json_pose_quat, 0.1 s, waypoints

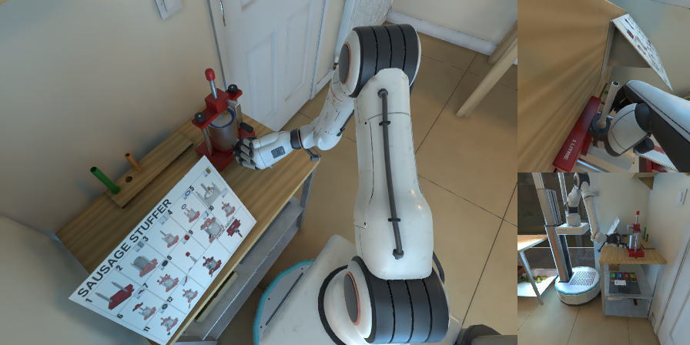R 603 -233 829, 92 0 -39, 0 100 0, 26, tips 23 34 176, 22 98 178, 9 64 89, -14 61 80, -31 59 72. Base. Camera 162 152 1614, 36 -37 -86, -77 -63 -5
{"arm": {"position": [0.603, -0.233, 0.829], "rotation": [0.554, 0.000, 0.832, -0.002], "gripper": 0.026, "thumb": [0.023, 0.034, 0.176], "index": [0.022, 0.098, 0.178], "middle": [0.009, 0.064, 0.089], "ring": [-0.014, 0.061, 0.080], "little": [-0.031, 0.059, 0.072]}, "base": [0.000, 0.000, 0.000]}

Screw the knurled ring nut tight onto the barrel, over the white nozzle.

{"arm": {"position": [0.602, -0.233, 0.830], "rotation": [0.555, -0.002, 0.832, -0.005], "gripper": 0.012, "thumb": [0.023, 0.038, 0.175], "index": [0.022, 0.094, 0.177], "middle": [0.009, 0.063, 0.090], "little": [-0.030, 0.059, 0.073]}}
